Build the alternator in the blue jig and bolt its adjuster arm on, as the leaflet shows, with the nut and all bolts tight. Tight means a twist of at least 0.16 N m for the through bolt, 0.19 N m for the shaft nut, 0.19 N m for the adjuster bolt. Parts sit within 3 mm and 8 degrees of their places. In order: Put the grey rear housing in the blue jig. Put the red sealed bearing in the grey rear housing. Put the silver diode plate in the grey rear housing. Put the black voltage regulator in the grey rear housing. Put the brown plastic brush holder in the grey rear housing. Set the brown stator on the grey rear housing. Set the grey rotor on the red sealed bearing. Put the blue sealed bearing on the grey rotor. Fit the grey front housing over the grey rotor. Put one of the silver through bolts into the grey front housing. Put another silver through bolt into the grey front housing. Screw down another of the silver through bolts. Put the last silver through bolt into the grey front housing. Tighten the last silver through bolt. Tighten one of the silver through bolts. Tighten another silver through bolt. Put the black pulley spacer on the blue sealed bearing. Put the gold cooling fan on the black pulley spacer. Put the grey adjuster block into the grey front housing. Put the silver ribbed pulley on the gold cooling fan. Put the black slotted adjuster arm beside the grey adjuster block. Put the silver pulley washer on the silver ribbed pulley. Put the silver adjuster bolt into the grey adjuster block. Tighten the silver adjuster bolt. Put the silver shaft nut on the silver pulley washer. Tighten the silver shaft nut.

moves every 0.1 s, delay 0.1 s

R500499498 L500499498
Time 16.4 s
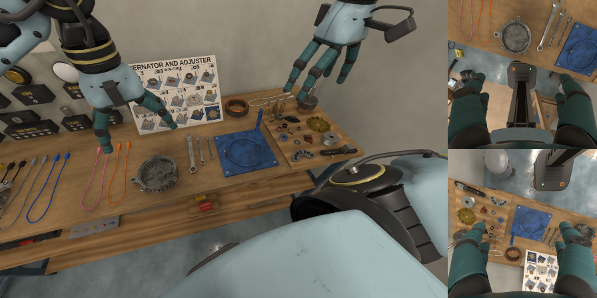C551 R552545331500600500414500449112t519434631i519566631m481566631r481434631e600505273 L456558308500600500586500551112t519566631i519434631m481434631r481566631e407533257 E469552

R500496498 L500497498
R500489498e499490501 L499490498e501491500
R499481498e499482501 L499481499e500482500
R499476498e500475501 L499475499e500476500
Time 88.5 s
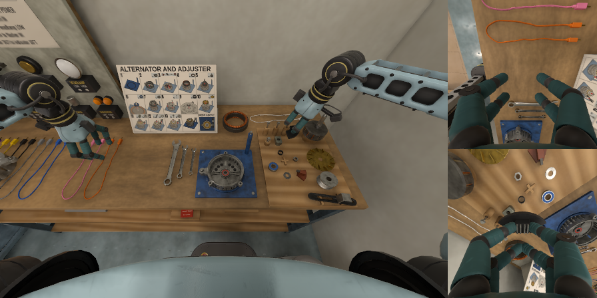C553 R562600347483598512440499420015t519485630i519516630m481505627r481495627e613538276 L397604325500600500500500600044t519530631i519470631m481470631r481530631e375547251 E500554

R489499493500475500500e494498507
R489499493500475500500
R489499494500475500500
R489499494500475501500
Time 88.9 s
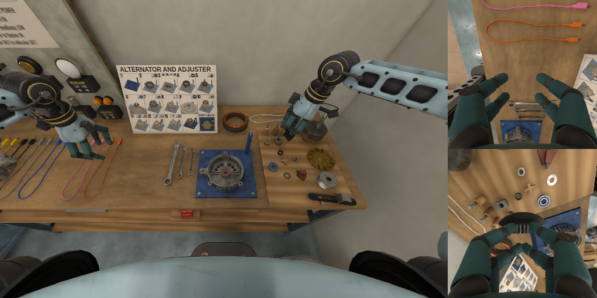C553 R558600345480598506469499405015t518485630i519516630m481505627r481495627e611538279 L397605325500600500500500600044t519530631i519470631m481470631r481530631e375547251 E500554

R489499493501475501500
R489500493501474500500
R489500493500474500500
R489500493500475500500
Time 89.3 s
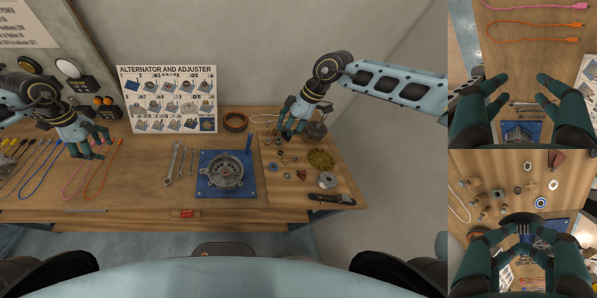C554 R554600343479598501494500400015t518485630i519516630m481505627r481495627e610539280 L397605325500600500500500600044t519530631i519470631m481470631r481530631e375547251 E500554

R489499494500475500500
R489499494500475500500
R489499493500475500500
R489500493500475501500
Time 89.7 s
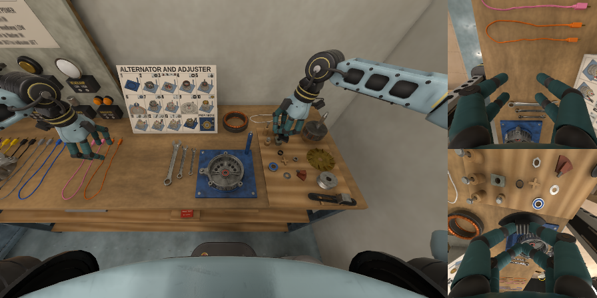C553 R550600341480598494527499404015t518485630i519516630m481505627r481495627e607539284 L397605325500600500500500600044t519530631i519470631m481470631r481530631e375547251 E500554

R489499493500475501500e490499509
R489499493500475501500e489497509
R489499493501475500500
R491499494501479500500
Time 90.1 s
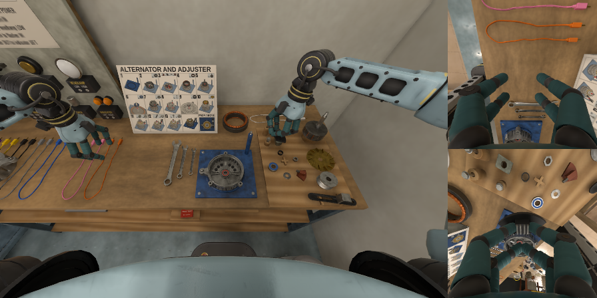C553 R547601339482598489550500414015t518485630i519516630m481505627r481495627e605539286 L397605325500600500500500600044t519530631i519470631m481470631r481530631e375547251 E500554

R495499496500486500500
hold
hold
hold
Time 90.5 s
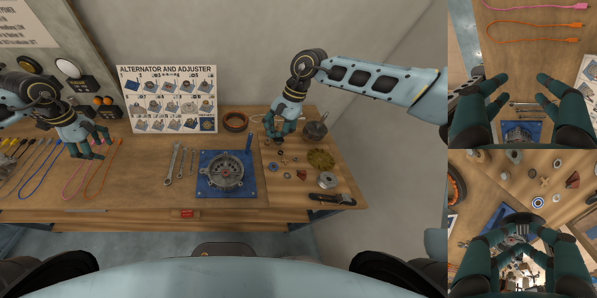C553 R544600338484598486566500425015t518485630i519516630m481505627r481495627e603539287 L397604325500600500500500600044t519530631i519470631m481470631r481530631e375547251 E500554

Ri499465479m500478486
R500500498500499500500i499465479
R497500497501492500500i499465479
R493500495501484500500i499465479
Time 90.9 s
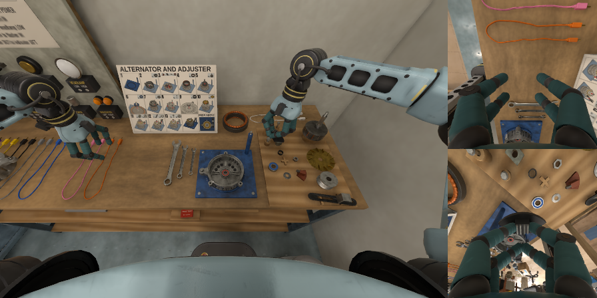C553 R544600338484598485567500426015t518485630i519516630m481505627r481495627e603539287 L397604325500600500500500600044t519530631i519470631m481470631r481530631e375547251 E500554

R490499494500478500500t501521491i499465479
R489499494500476500500i498465479
R489499493500475500500i498465479
R489500493500475500500i498466479m500479486
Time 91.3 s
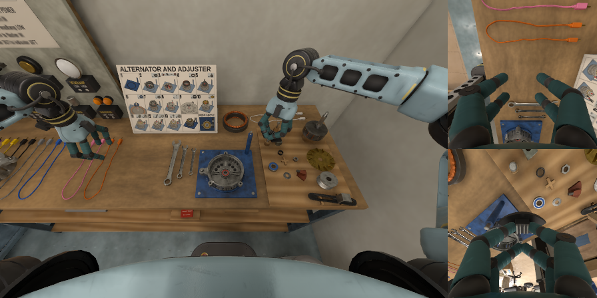C554 R541600336488598482582500443015t519484630i519516630m481505627r481495627e600539289 L397604325500600500500500600044t519530631i519470631m481470631r481530631e375547251 E500554

R489500493500475501500i498466479
R489499493500475501500i498466480r500521487
R489499493500475501500i498467480m500480487
R489499493500475500500t500521491i498467480
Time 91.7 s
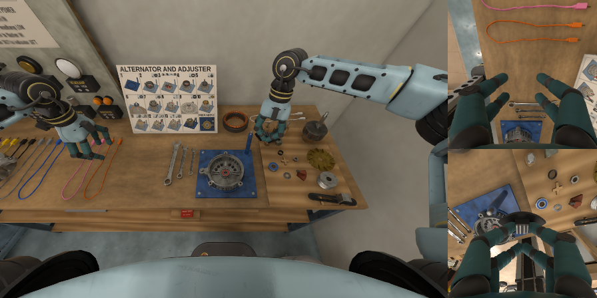C554 R537600334493598480595500469015t519484630i519516630m481505627r481495627e597539292 L397604324500600500500500600044t519530631i519470631m481470631r481530631e375547251 E500554

R489500493500475500500i498467480
R489500493500475500500i498467480r500520487
R489499493500475500500t500520491i498467481r500520488
R489499493500474501500i499468481m500481488
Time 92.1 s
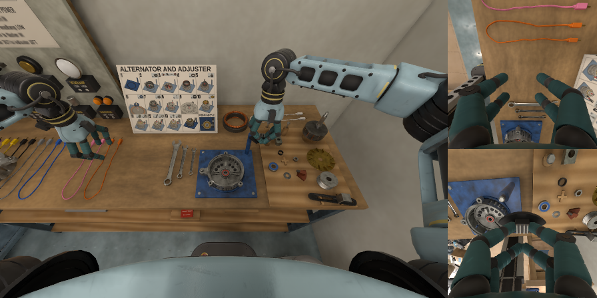C554 R533600332500598479600500498015t519484630i519516630m481505627r481495627e593539294 L397604324500600500500500600044t519530631i519470631m481470631r481530631e375547251 E500554

R489499493500475501500i499468481e487497506
R489500492500475500500i499468481
R489499492501475500500i499468481
R489499492501474500500i499468481
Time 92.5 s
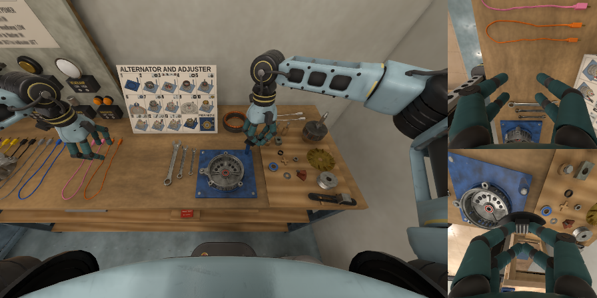C554 R529600330506598480595500530015t519484630i519516630m481505627r481494627e588539297 L397605324500600500500500600044t519530631i519470631m481470631r481530631e375547251 E500554

R489499493500475501500i499468481
R489500493500475501500i499468481
R490500493500475500500i499468481
R490500492500475500500i499468481r500519488
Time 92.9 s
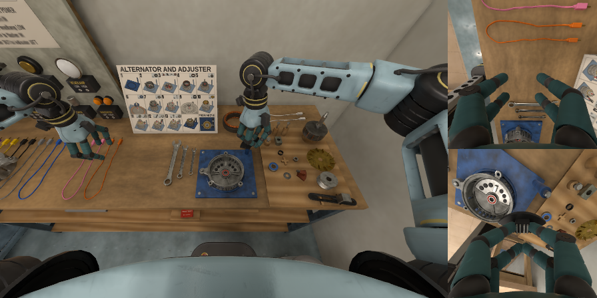C554 R526600328511598482585501553015t519484630i519516630m481505627r481494627e585539298 L398605324500600500500500600044t519530631i519470631m481470631r481530631e375547251 E500554

R490499492500475500500
R489499492500475500500
R489499493500474500500
R489500493500474501500
